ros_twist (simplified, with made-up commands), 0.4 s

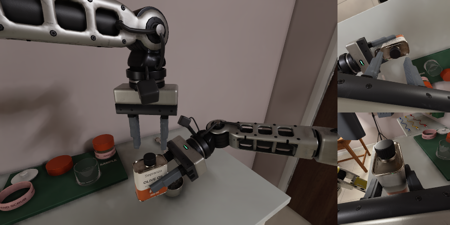R 411 -65 140, -16 92 -34, 98 17 0, 44. L 409 -66 242, 0 0 -100, 35 94 0, 46. Base. Camera 129 -26 427, 89 -26 -38, -28 -96 0

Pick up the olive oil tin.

right_twist: {linear: {x: -0.001, y: 0.000, z: -0.001}, angular: {x: 0.00, y: 0.00, z: 0.00}}
right_gripper: {position: 0.034}
left_twist: {linear: {x: 0.000, y: 0.000, z: -0.008}, angular: {x: 0.00, y: 0.00, z: 0.00}}
left_gripper: {position: 0.046}
cmd_vel: {linear: {x: 0.000, y: 0.000}, angular: {z: 0.000}}
